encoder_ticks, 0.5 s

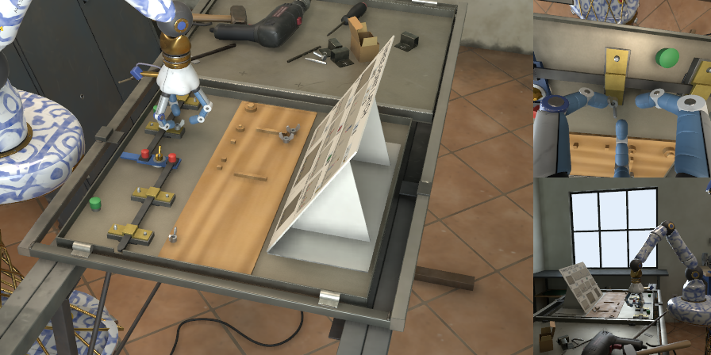R joints 1 25 32 117 -20 43 -23, 419 173 930, 0 -1 -100, 40 92 -1, 41, tips 0 -29 132, 24 14 133, -25 14 133. Torso joints 542. Base. Camera 1015 -1361 2024, -20 77 -61, 97 26 1
2057,2330,2411,3383,1825,2537,1786,41,0,-29,132,24,14,133,-25,14,133,542,0,0,2048

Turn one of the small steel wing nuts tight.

2101,2314,2407,3407,1835,2524,1738,40,0,-28,133,24,14,133,-24,13,133,542,0,0,2048
